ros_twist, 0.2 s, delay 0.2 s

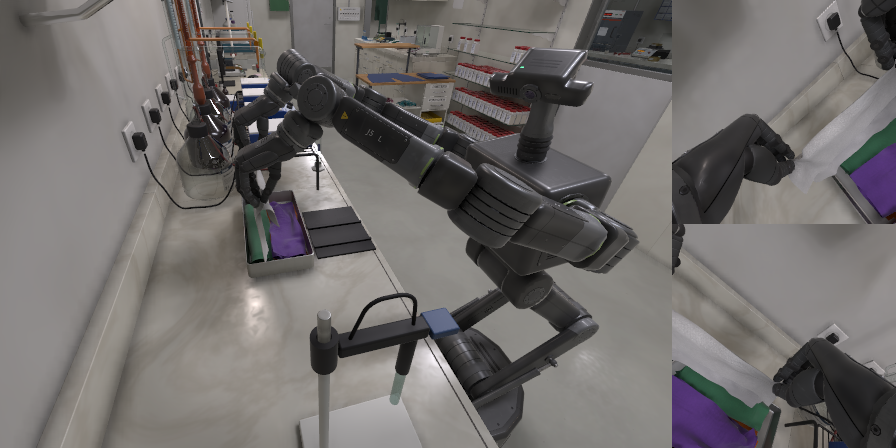R 674 -221 230, 12 1 -99, 99 6 12, 0, tips 16 36 125, 22 49 125, 5 47 125, -13 47 122, -28 49 109. L 672 -3 229, 13 -3 -99, -98 18 -13, 0, tips 14 -35 125, 22 -48 125, 4 -48 125, -12 -47 121, -27 -49 109. Base. Camera 675 561 547, -23 -79 -57, -96 26 2

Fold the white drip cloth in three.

right_twist: {linear: {x: 0.023, y: -0.086, z: 0.002}, angular: {x: 0.03, y: -0.03, z: 0.00}}
right_gripper: {position: 0.000}
right_thumb: {thumb_x: 0.000, thumb_y: 0.000, thumb_z: 0.000}
right_index: {index_x: 0.000, index_y: 0.000, index_z: 0.000}
right_middle: {middle_x: 0.000, middle_y: 0.000, middle_z: 0.000}
right_ring: {ring_x: 0.000, ring_y: 0.000, ring_z: 0.000}
right_little: {little_x: 0.000, little_y: 0.000, little_z: 0.000}
left_twist: {linear: {x: 0.024, y: -0.083, z: -0.001}, angular: {x: -0.03, y: -0.03, z: 0.00}}
left_gripper: {position: 0.000}
left_thumb: {thumb_x: 0.000, thumb_y: 0.000, thumb_z: 0.000}
left_index: {index_x: 0.000, index_y: 0.000, index_z: 0.000}
left_middle: {middle_x: 0.000, middle_y: 0.000, middle_z: 0.000}
left_ring: {ring_x: 0.000, ring_y: 0.000, ring_z: 0.000}
left_little: {little_x: 0.000, little_y: 0.000, little_z: 0.000}
cmd_vel: {linear: {x: 0.000, y: 0.000}, angular: {z: 0.00}}
